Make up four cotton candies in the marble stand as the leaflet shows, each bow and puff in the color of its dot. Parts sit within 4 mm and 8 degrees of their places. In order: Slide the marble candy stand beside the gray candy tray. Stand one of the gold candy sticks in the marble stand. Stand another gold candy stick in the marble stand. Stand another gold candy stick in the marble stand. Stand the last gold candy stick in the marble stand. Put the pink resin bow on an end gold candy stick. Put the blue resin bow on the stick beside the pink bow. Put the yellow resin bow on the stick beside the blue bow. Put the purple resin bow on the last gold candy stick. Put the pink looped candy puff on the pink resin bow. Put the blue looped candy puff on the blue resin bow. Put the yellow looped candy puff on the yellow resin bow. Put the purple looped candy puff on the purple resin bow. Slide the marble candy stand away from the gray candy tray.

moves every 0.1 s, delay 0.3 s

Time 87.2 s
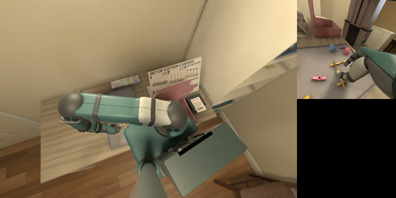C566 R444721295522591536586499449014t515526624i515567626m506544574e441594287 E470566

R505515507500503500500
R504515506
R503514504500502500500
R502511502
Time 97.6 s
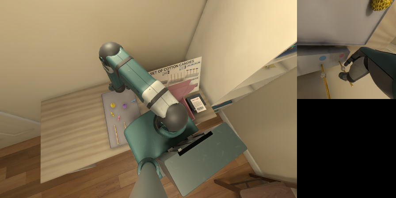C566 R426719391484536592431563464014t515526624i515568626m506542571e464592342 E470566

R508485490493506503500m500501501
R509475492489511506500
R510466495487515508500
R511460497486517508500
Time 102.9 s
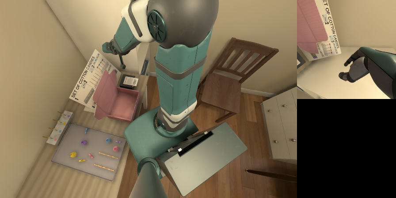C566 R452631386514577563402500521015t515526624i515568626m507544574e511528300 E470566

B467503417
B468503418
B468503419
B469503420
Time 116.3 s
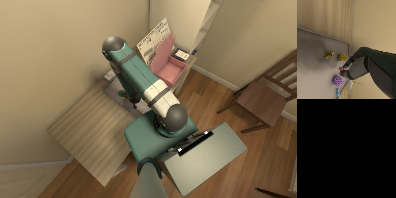C566 R453717368508577563401501512002t515533625i516556626m507544565e468588344 E470566

R459479538
R459480538501499501500
R459480537
R460481535
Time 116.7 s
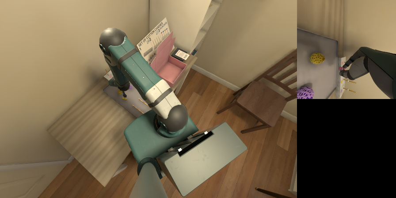C566 R437709382508578563401501511002t515533625i516556626m507544565e470578341 E470566

R461482534501499501500
R463484531
R472492523
R483500514501499500500
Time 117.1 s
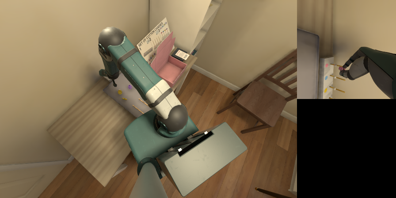C566 R417699401506577563400500510002t515533625i516556626m507544565e470576340 E470566

R492507506
R498511502
R500508500
hold
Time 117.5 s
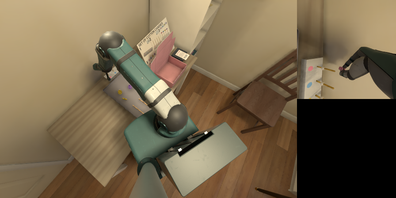C566 R406697410505576564400500508002t515533625i516556626m507544565e468581341 E470566

R500500499
hold
hold
hold
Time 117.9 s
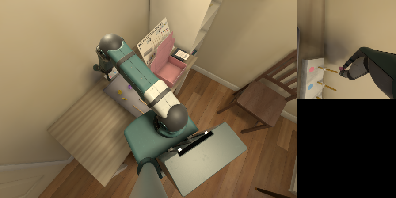C566 R406700410505576564400500508002t515533625i516556626m507544565e467584342 E470566

R504500503499502500500
R508500506498503501500
R507502505
R503504502
R500504500500500500500
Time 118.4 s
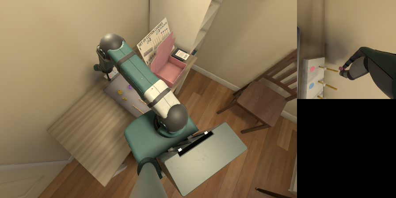C566 R407700410506577564400500509002t515533625i516556626m507544565e467584342 E470566

R500504500
R501505500
R501504500
R501502500
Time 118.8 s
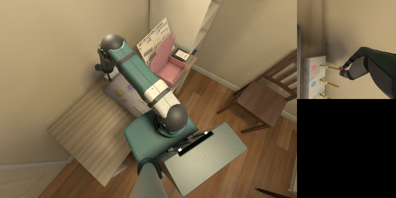C566 R408701411507577563401499511002t515533625i516556626m507544565e468585343 E470566

hold
R500500500
hold
hold
hold
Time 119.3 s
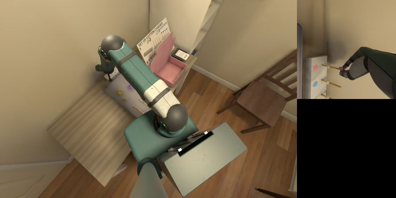C566 R409703411507577563401499511002t515533625i516556626m507544565e468586343 E470566

R500503500
R500506500
R500509500
R499512500
R499515500
R499515499
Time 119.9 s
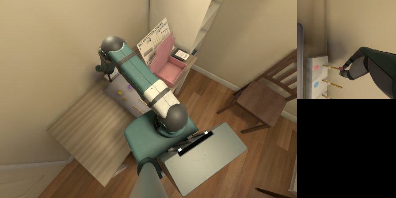C566 R409704411507577563401499511002t515533625i516556626m507544565e467587343 E470566

R499513499
R500510499
R500507499
R499505500
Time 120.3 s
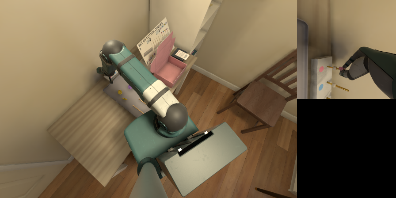C566 R408711411506578563401499511002t515533625i516556626m507544565e466592344 E470566

R500504500
hold
hold
hold
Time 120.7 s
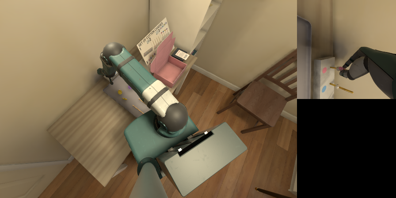C566 R408714411506578563401499511002t515533625i516556626m507544565e466595345 E470566

Rt501504499i501496499
Rt500501500i500499500
Rt500498500i500502500
Rt500496500i500504500
Rt500490500i499512499m500500502
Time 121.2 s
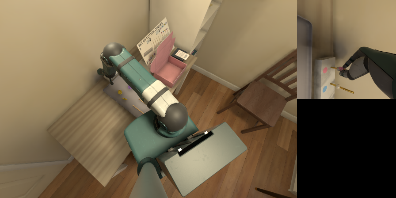C566 R408714411506577563401499511003t515533625i516556626m507544565e466596345 E470566

Rt500490500i499513499m500501504
Rt500496499i499509499m500500504
Ri500503500
Rt500502500i500499500m500500502
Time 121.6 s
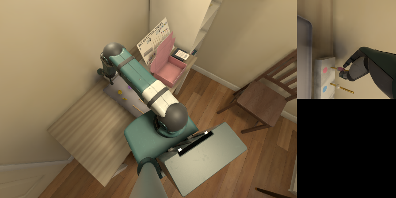C566 R408714411506577563401499511013t515526625i516563626m507544566e466596345 E470566

Ri500499500m500500502
Rt500501500
Rm499500502
Rm499500502
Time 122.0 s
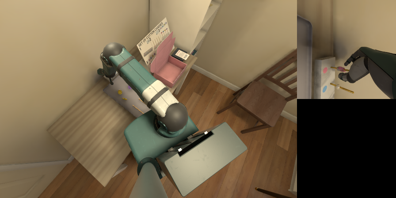C566 R408714411506577563401499511018t515524624i515569626m507544569e466596345 E470566

Rm500500502
Rm500500502
R499500497m500500502
R498500493500499500500
R495501490500498500500
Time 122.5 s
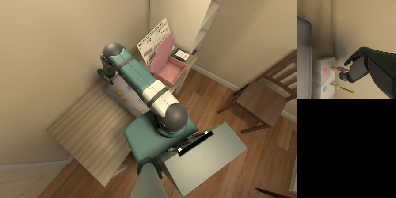C566 R408714411506577563401499511016t515525624i515569625m506544572e466596345 E470566

R492502491500498500500
R491502495500498500500
R491501499
R493500500
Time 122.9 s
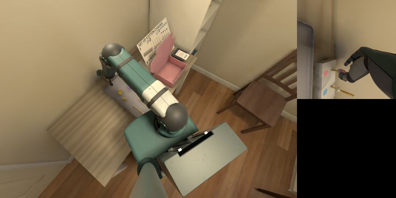C566 R406714408505577563400499509016t515525624i515569625m506544574e465595344 E470566

hold
hold
hold
hold
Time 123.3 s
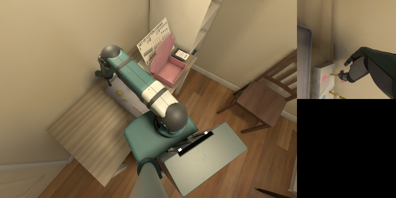C566 R403715407504578563400499508016t515525624i515569625m506544574e464597343 E470566

R503495497
R509490494
R518489492499502499500
R526491492497503499500
R537496491496505499500
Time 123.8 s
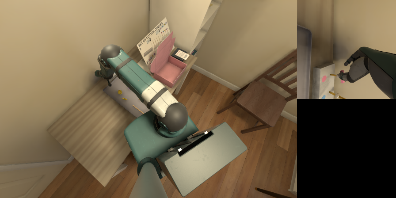C566 R404714407504578563400499507016t515525624i515569625m506544574e464596342 E470566

R548502491496507499500
R553505491497508499500
R554506491498508500500
R554508490499508500500
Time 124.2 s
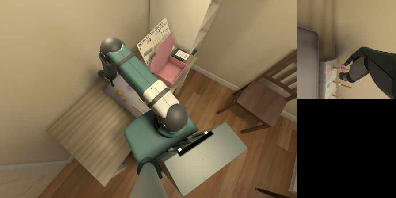C566 R415710403508580560401501512016t515525624i515569625m506544574e467587343 E470566

R555508489499508500500
R555509489500508500500
R552510490500508500500
R540512496500507500500
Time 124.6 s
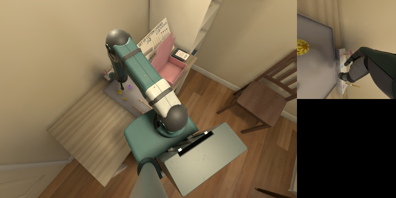C566 R438713398514582556403501523016t515525624i515569625m506544574e474583347 E470566

R526513504500506501500
R515514508500504500500
R508513508500502500500
R504508506500501500500
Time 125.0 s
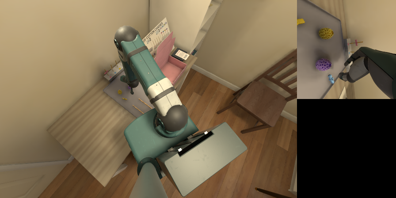C566 R459717394520582554406500534016t515525624i515569625m506544574e480584353 E470566

hold
hold
hold
R502504505500501500500
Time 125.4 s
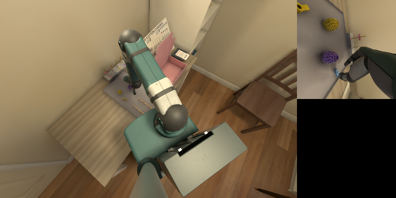C566 R463723397522582553408500538016t515525624i515569625m506544574e483589356 E470566

R505509509500502500500
R506512511500502500500
R505513510500502500500
R504513507
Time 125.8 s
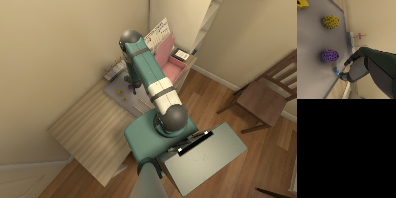C566 R464724399523582553408500539016t515525624i515569625m506544574e483590356 E470566

R502511503500501500500
R500506501
hold
hold
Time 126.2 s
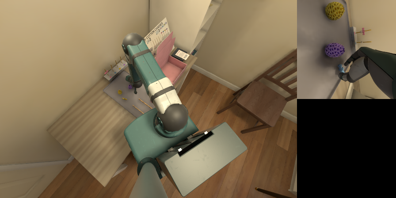C566 R466729402524582552409500542016t515525624i515569625m506544574e484596358 E470566

hold
R501500499t500504500i500495500
R501499499
Rt500504500i500495500
Rt500504500i500494500
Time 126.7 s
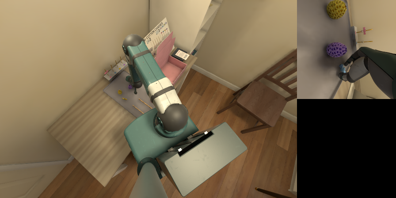C566 R466730402524582552409500542016t515525624i515569625m506544574e484597359 E470566

Ri500495500
Rt500503500i501494500
Rt500504500i501494500
Ri501494500
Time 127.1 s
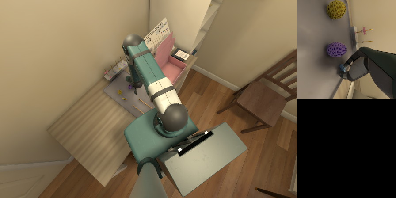C566 R466730402524582552409500542008t516530624i515562626m506544574e485597359 E470566

Rt500501500i500498499
Rt500505498i501494497m500500499
Rt500506498i501494497m500500497
Rt500508498i501493498
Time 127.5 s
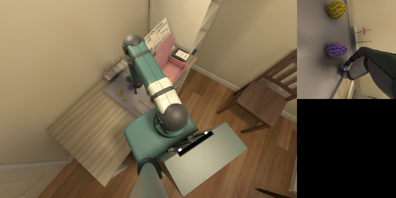C566 R466730402524582552409500542004t515532625i516557626m506544574e485597359 E470566

Rm500500497
Rt501507498m500500497
Rm500500497
Rt501504499i501495499m500500497
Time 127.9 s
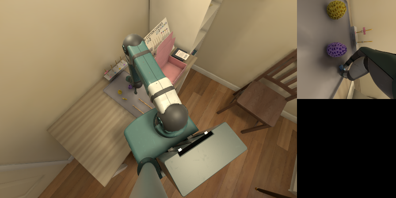C566 R466730402524582552409500542003t515533624i516556625m506544571e484597359 E470566

Ri501496499
R500499500
R500494500
R499487500i500496499m500500501
